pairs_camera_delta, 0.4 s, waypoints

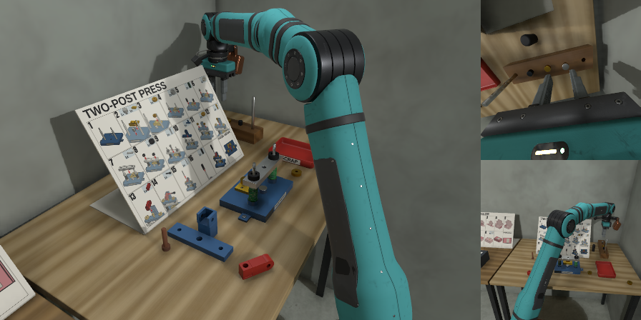R -76 -221 1160, -1 86 50, -83 -29 48, 34. Camera 530, 1 -86 -51

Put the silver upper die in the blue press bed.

position x=-7 y=+50 z=+42 rotation rx=+0.4 ry=+0.0 rz=-0.1 grip=-1
